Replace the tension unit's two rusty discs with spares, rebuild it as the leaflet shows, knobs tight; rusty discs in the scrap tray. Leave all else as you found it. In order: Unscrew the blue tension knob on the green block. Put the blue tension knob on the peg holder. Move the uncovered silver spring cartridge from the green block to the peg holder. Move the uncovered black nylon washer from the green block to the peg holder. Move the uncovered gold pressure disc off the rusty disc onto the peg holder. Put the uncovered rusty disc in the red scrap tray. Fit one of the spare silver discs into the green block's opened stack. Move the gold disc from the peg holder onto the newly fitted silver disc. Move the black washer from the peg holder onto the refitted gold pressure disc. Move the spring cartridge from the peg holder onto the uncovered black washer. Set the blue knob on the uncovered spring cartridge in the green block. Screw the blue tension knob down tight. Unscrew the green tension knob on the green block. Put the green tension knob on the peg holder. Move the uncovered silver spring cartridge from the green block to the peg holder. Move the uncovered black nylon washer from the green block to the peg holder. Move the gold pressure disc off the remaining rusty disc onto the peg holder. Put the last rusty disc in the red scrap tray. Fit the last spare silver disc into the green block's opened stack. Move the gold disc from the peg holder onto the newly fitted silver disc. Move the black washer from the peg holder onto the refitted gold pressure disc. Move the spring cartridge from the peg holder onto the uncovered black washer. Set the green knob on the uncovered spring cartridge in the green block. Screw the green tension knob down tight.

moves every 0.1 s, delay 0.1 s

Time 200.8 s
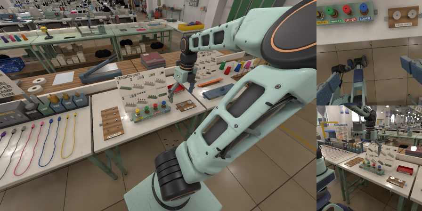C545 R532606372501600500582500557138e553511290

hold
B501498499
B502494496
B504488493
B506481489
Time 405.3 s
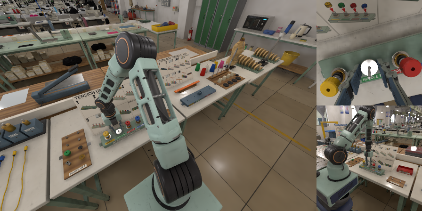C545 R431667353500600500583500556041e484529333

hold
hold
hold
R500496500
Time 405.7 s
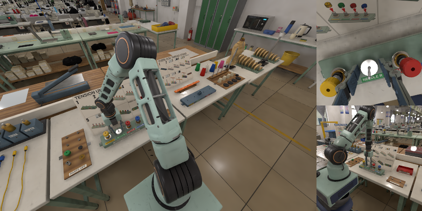C545 R431667353500600500583500556051e484529333

R500486500
R500476499
R499469499
R496468497
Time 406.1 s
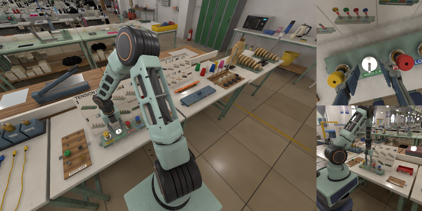C545 R431658353500600500583500556051e488524329

R489470491
R482476484
R475483478
R468489473500500500490
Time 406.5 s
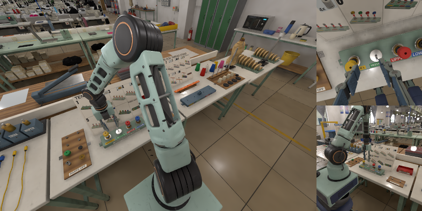C545 R424647346500600500583500556051e487520322

R464495469e481504495
R462502467e477508497
R463509468
R463515468
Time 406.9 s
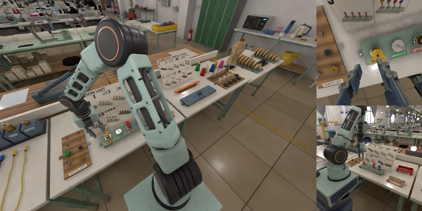C545 R408647332501600500583499556041e476523320

R464522469499500501500
R466527471
R468530472
R472530475
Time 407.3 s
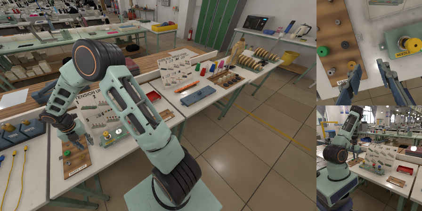C545 R394657321501600500583500556041e464530319

R476529480
R482526485
R490521491
R496514497
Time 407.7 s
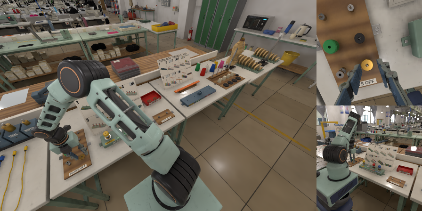C545 R385670312501600500583499556041e451541316

hold
hold
hold
hold
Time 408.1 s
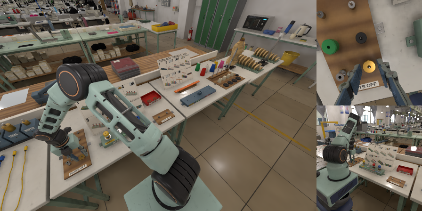C545 R385671312500600500583500556041e450542315

R500500500500500500487
hold
hold
hold
hold
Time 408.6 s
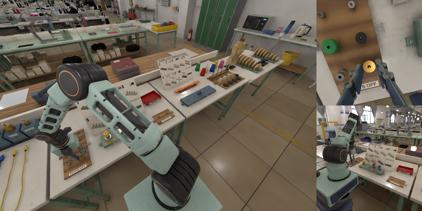C545 R385671312500600500583500556031e450542315

R500492500
R501480500e509490501
R508472506e517483503
R517470515e523479505
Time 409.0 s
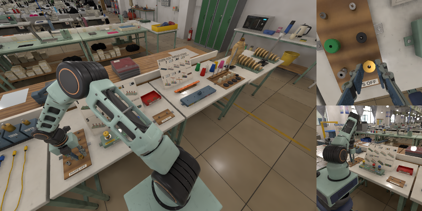C545 R385666312500600500583500556031e454537316

R525471522e529477507
R531471527e533477508
R536474531e535478508
R538477533e535480507
